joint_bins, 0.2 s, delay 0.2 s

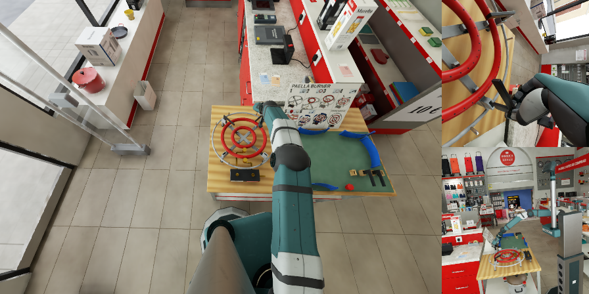R joints -71 76 48 16 -58, 332 732 158, 57 9 -82, -41 89 -19, 0, tips 14 31 125, 21 44 117, 5 46 115. Torso joints 843. Base. Head 77 66. Camera -47 232 921, 9 40 -91, 98 -22 0

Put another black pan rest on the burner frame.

128 129 128 127 128 0 128 128 128 128 128 128 128 128 128 128 128 128 128 128 128
